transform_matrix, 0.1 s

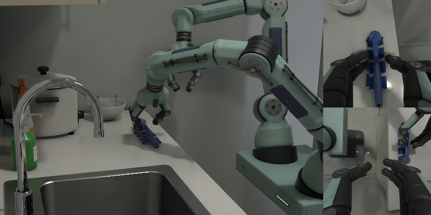R 388 -334 1064, 14 37 -92, 99 -5 13, 28, tips 0 -26 177, 15 25 178, -15 24 178. L 561 -216 969, 0 -53 -85, -100 0 0, 41, tips 0 33 176, 15 -31 178, -15 -32 178. Camera 1055 1606 1544, -28 -92 -27, -96 29 1
right matrix: -0.001 0.991 0.135 0.388 0.927 -0.050 0.371 -0.334 0.375 0.126 -0.919 1.064; gripper: 0.028; thumb: 0.000 -0.026 0.177; index: 0.015 0.025 0.178; middle: -0.015 0.024 0.178
left matrix: 0.002 -1.000 -0.002 0.561 -0.848 0.000 -0.530 -0.216 0.530 0.003 -0.848 0.969; gripper: 0.041; thumb: 0.000 0.033 0.176; index: 0.015 -0.031 0.178; middle: -0.015 -0.032 0.178

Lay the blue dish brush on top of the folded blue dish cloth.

right matrix: -0.001 0.991 0.136 0.387 0.927 -0.050 0.371 -0.334 0.374 0.126 -0.919 1.064; gripper: 0.029
left matrix: 0.001 -1.000 -0.003 0.547 -0.849 0.001 -0.529 -0.208 0.529 0.003 -0.849 1.012; gripper: 0.042; thumb: 0.000 0.032 0.176
